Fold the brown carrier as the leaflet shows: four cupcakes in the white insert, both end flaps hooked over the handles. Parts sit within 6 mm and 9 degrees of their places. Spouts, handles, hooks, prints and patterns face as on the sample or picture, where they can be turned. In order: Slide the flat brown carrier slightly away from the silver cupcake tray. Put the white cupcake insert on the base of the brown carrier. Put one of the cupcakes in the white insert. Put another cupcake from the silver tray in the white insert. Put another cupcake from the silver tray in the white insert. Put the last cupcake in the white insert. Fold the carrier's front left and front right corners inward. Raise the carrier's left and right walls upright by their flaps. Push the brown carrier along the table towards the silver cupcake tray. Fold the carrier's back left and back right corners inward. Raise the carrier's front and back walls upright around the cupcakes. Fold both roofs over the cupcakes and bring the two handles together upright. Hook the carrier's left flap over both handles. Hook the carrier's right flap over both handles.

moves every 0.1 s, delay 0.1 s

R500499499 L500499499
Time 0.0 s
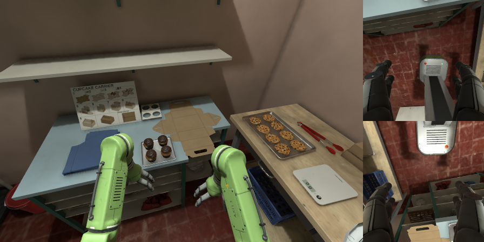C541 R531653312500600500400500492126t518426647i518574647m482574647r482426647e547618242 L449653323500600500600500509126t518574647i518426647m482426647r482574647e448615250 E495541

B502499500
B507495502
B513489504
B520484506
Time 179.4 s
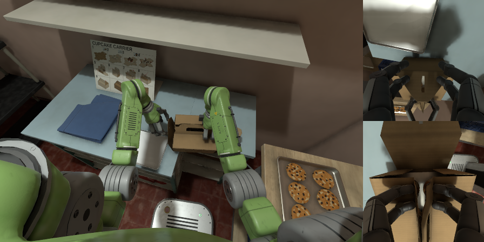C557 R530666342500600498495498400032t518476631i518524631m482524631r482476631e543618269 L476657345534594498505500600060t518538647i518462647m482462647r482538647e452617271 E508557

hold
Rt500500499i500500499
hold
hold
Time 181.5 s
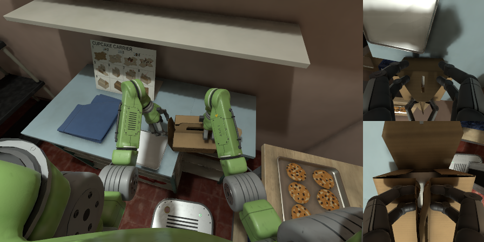C557 R531666342500600502495502400021t518481627i518517627m482517627r482482627e544620267 L476657345534594498505500600060t518538647i518462647m482462647r482538647e452617271 E508557

Rt500505500i500493499m500493499r500508498
Rt500505501i500494500m500494500r500508499
Rt500505501i500494500m500494500r500508499
Rt500505500i500493499m500493499r500509498
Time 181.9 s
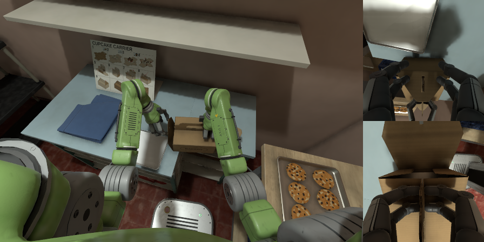C557 R531666342500600502495502400003t518489625i518508624m482508624r482491625e544620267 L476657345534594498505500600060t518538647i518462647m482462647r482538647e452617271 E508557

Rt500506499i500492498m500492498r500510497
Ri500492497m500491497r500510496
Rm500491496r500511495
Ri500491495r500511494
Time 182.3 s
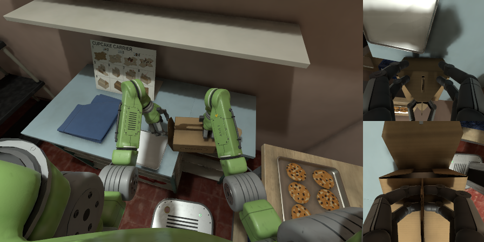C557 R531666342500600502495502400000t518492627i518507627m482507627r482491628e544620267 L476657345534594498505500600060t518538647i518462647m482462647r482538647e452617271 E508557

Rm500491495
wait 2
R500500499498500500500
R500500499496500500500
R500500499496499500500
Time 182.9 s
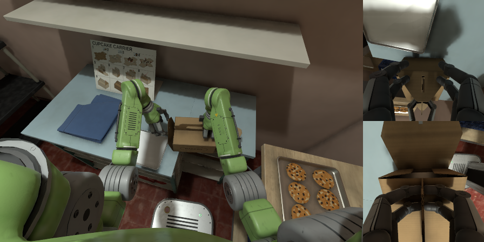C557 R531665342500600500494500400000t518492627i518507627m482507627r482492628e544619267 L476657345534594498505500600060t518538647i518462647m482462647r482538647e452617272 E508557

R500500499496499500500
R500500499497500500500
hold
Rm500491494
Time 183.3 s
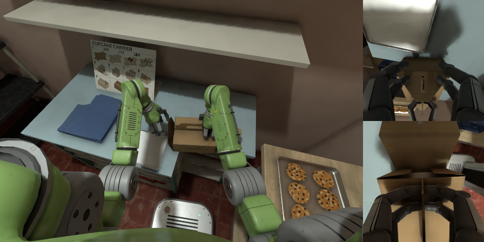C557 R530665342500600495494495400000t518492627i518507627m482507627r482492628e543617270 L476657345534594498505500600060t518538647i518462647m482462647r482538647e452617271 E508557

hold
L501500499
L506499498
L511498498
Rt500504498 L515498498
L516498498
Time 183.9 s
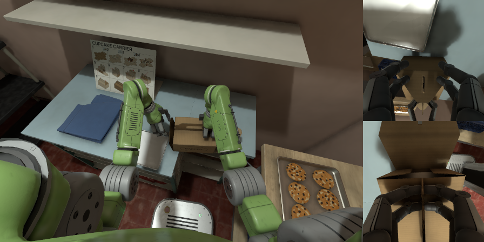C557 R531665342500600495495495400000t518492627i518507627m482507627r482492628e543617270 L478657345534594498505500600060t518538647i518462647m482462647r482538647e452617271 E508557

L514498498
L511499498
L509499499
L508499499
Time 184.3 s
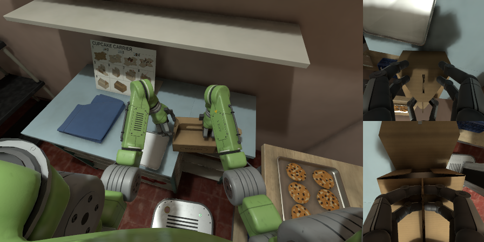C557 R530665342500600495495495400000t518492628i518507627m482507627r482492628e543617270 L484657344534594498505500600060t518538647i518462647m482462647r482538647e454617272 E508557

Lr500501500
L504500498
Ri500491494 L502500498
L500501498
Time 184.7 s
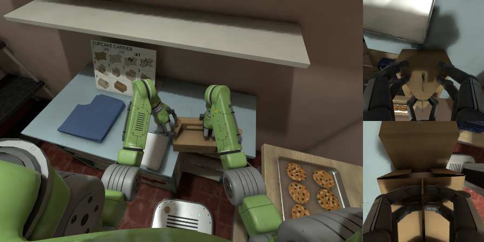C557 R531665342500600495494495400000t518492628i518507627m482507627r482492628e544617270 L485657345534594498505500600060t518538647i518462647m482462647r482538646e454618272 E508557

Lr500501500
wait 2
Rt500502499i500495497m500495497r500505497
R499499498t500500499i500499500m500499500r500501500
R499496498501500500500t500499500i500501500m500501500r500499500
R500491499503499500500t500498500i500502500m500502500r500498500
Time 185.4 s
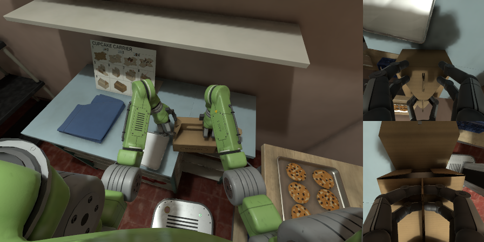C557 R531665342500600495495495400000t518491628i518507627m482507627r482491628e543617270 L485657345534594498505500600060t518538647i518462647m482462647r482538646e454618272 E508557

R503488499504499500500t500498500i500503500m500503500r500498500
R508487498504500500500t500497500i500503500m500503500r500497500
R519490498t500491501i500510501m500510501r500491501
R529492498500500501500t500486502i500515502m500516502r500485502
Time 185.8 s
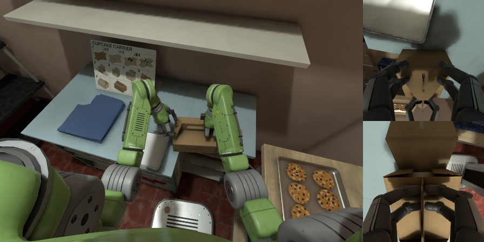C557 R532661342500600500495500400005t518489628i518510628m482509628r482489628e544617267 L485657344534594498505500600060t518538647i518462647m482462647r482539646e454618272 E508557

R539494498500500503500t500482503i500520502m500520502r500481502e513493498
R546494497500500506500t500483507i500521509m500521509r500480509e516493497 Le500499500
R550495496500500508500t500487508i500515509m500515509
R553495496501500509500i500509507 Lr500499500
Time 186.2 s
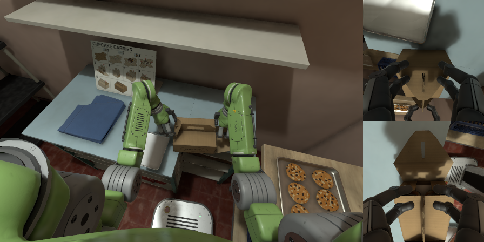C557 R548659341495600500495500400043t518470632i518529632m482529632r482470632e550616266 L485658344534594498505500600060t518538647i518462647m482462647r482539646e454618272 E508557

R554496497501500510500
R555499497501500512500
R551508496501500513500 Lm500499500
R543517496501500513500
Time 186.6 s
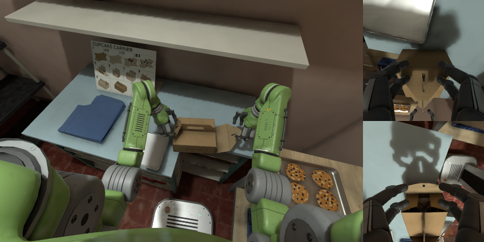C557 R570658340478598501495500400059t518463638i518538638m482538638r482462638e560613268 L485658344534594498505500600060t518538647i518462647m482462647r482538646e454618272 E508557

R518528498500500508500t500499500
R492534500500500503500
R472523500
R463506500 Lr500500501
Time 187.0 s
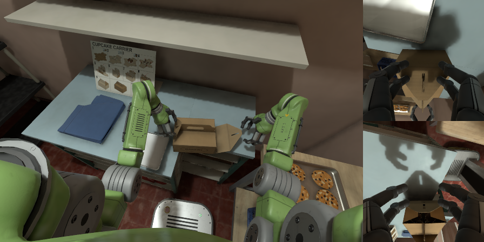C557 R578669340465594501496500400060t518462638i518538638m482538638r482462638e565616270 L485658344534594498505500600060t518538647i518462647m482462647r482538646e453618271 E508557

R463488501
R467477501 L499499499
R468475501
R467480501
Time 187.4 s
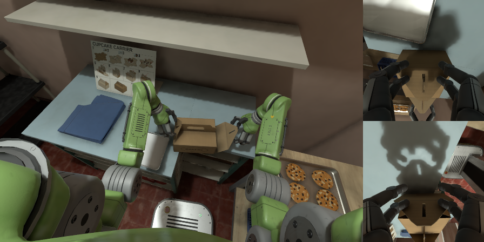C557 R564666341466594502495500400060t518462638i518538638m482538638r482462638e560618267 L485658344534594498505500600060t518538647i518462647m482462647r482538647e454619271 E508557

R468486501 Lr500500499
R472491500
R476495500
R480497500
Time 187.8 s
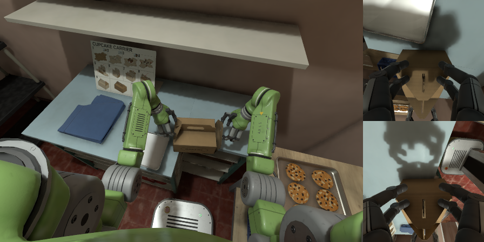C557 R551660341466594502495500400060t518462638i518538638m482538638r482462638e555618266 L485658344534594498505500600060t518538647i518462647m482462647r482538647e454618272 E508557

R485498500
R490499500
R492500499
R492500499r500500501
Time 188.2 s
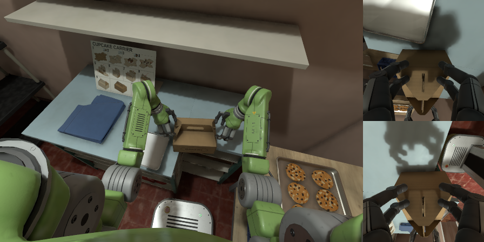C557 R544659342466594502495500400060t518462638i518538638m482538638r482462638e553618266 L485658344534594498505500600060t518538647i518462647m482462647r482538646e454618272 E508557

R494500499 Lm500501500
R495500499 Lm500501500r500501501
hold
Rm500501501r500499501
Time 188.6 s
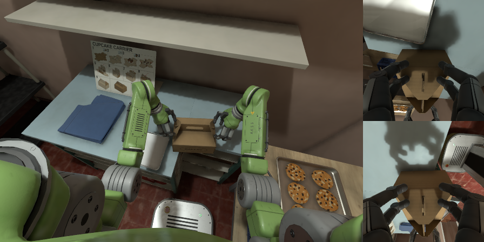C557 R543659342466594502495500400060t518462638i518538638m482538638r482462638e553619266 L484658345534594498505500600060t518538647i518462647m482461647r482538646e454618272 E508557

L502500499
R497500501500500500500 L503501503500501499500
R498501504500501500500 L504501507500502499500
R499501506500502500500 L504500510500503500500
R500501507500503500500 L505500512500503500500
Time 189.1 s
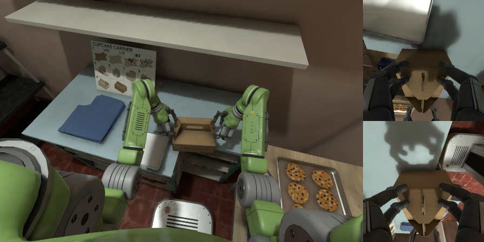C557 R543659343466594503494501400060t518462638i518538638m482538639r482463639e553619267 L485658347534594498506500600060t518538647i518462647m482461646r482537647e454618274 E508557

R501501508500503500500 L506500514500503500500m500502500
R501501508 L506501513500503500500
R501501508500502500500 L505501513500503500500
R500501507500503500500m500499500r500497500 L505501513500503499500r500502501
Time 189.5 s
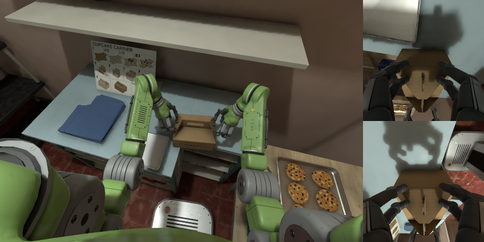C557 R544659346466594504490501400060t518462638i518538638m482539639r482463639e554618270 L486658352534594497510500600060t518538647i518462647m482461646r482537647e455616280 E508557

R500501507500503500500 L505501513500503499500
R501501508500503500500 L505501512500503500500r500503501
R501501508500503500500r500497501 L506501512500503500500r500503500
R501501508500502500500 L506501512500503500500r500503500
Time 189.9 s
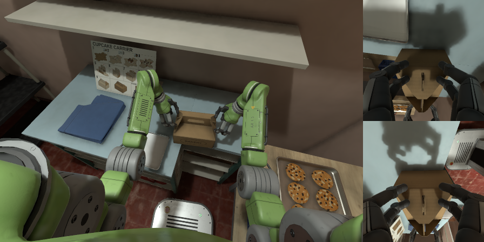C557 R545659350466594505486500401060t518462638i518538638m482539639r482463638e554618272 L487658358534594495514500599060t518538647i518462647m482462646r482537647e456615286 E508557

R501501507500502500500 L505501511500503500500m500501501
R500501505500502500500m500499500r500497501 L504501509r500503500
R499501503 L503501505500501500500
R499501501r500497501
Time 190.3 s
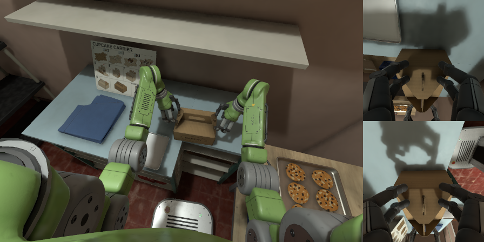C557 R545659353467594506483500402060t518462638i518538638m482538638r482462638e555618275 L488657363534594494517500598060t518538647i518462647m482462647r482538647e457613292 E508557

hold
Rm500499501 Lm500502500
R500501499t500498504i500503504m500501505r500494505 Lt500503500i500497500m500499500r500505500
R504501498t500494508i500508508m500508510r500487509 L497501500t500508500i500492500m500492500r500512500
R509501497t500487508i500513508m500516510r500479509 L492500501t500514500i500487500m500485500r500519500
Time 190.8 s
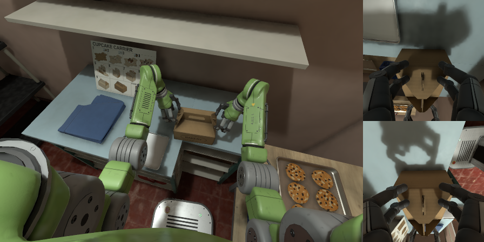C557 R546659353466594507483501402061t518461639i518539639m482538639r482461639e555618275 L488657364534594494518500598061t518538647i518462647m482462647r482539646e457612293 E508557

R515500496t500483504i500516504m500523505r500476504 L485498502t500517500i500483500m500481500r500520500
R520496495i500512501m500515500r500489500 L479496502r500511500
R522495492m500506498r500499499 L476496500501500501500r500503500
R522495488500501498500m500499498r500504499 L475496496501500502500
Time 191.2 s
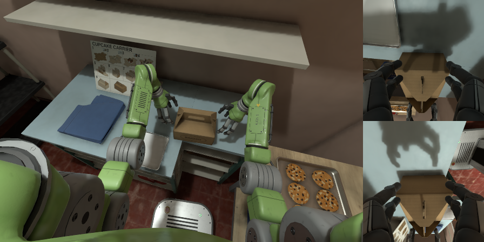C557 R551659352466594506482500402095t518444647i518555647m482559648r482437647e557617273 L482657364534594494518500598094t518556647i518445647m482444647r482559647e454612292 E508557

R524494480501501495500 L471494489503500504500
R526493473502500493500 L467493484504499506500
R525493471502500492500r500501500 L467492482505499507500
R522493473502500492500 L470493483504499506500
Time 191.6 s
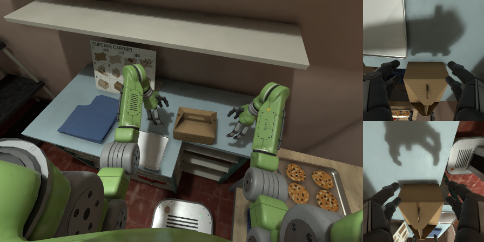C557 R562657344472596508482503402099t518443646i518558646m482558647r482441647e558617267 L470655361529596498517497598099t518558647i518443647m482442647r482558647e451612286 E508557

R516495480501500494500 L478495487503500505500
R509497489500500496500 L487497493
R505499496 L494499498500500502500
hold
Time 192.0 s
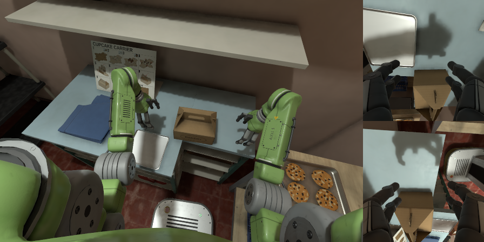C557 R570654337481597511482507402099t518443646i518558646m482558646r482442647e557617261 L460653357523597503517493598099t518558647i518443647m482442647r482558647e450612281 E508557

L500500499
hold
hold
hold
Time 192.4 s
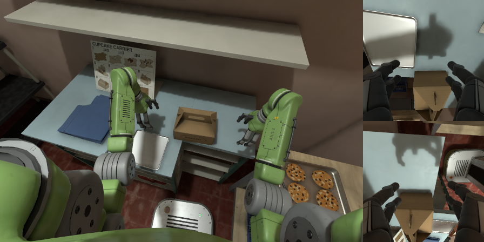C557 R570655336481598510482507402099t518443646i518558646m482558646r482442647e557617260 L459653356522598503517494598099t518558647i518443647m482442647r482558647e449612279 E508557

hold
L499500499
hold
L500499499
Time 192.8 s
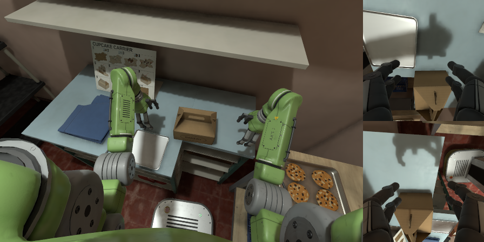C557 R570655336481598510482507402099t518443646i518558646m482558646r482442647e557617260 L459653356522598503517494598099t518558647i518443647m482442647r482558647e449612280 E508557

hold
hold
hold
hold
